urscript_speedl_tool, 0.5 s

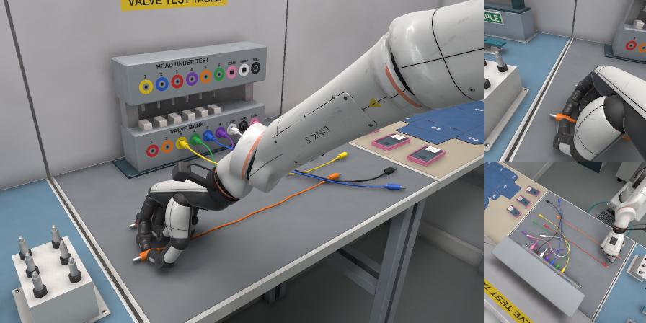R -161 465 532, -40 87 -28, -57 1 82, 0, tips 25 51 153, 26 79 155, 9 62 99, -14 57 89, -30 57 79. Base. Camera 1312, 1 45 89, 100 -1 0

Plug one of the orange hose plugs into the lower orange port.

speedl(in_tool([0.027, 0.015, -0.074, -0.04, -0.02, 0.10]), a=5)
rq_move(255)
set_thumb([-0.003, -0.014, 0.008])
set_index([-0.004, 0.014, 0.009])
set_middle([0.000, 0.000, -0.012])
set_ring([0.001, 0.003, -0.013])
set_little([-0.002, 0.003, -0.009])
set_base([0.000, 0.000, 0.000])
